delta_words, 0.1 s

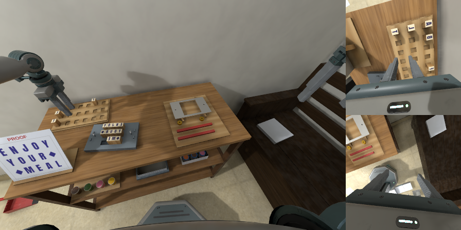R 450 263 286, 0 100 1, 97 0 -23, 102. L -530 493 454, 1 100 -1, -19 1 98, 38. Base. Camera 589, 0 76 65, 100 0 0

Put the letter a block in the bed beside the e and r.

R right 0 L left 71 down 1 away 45 ccw 2 B500500500
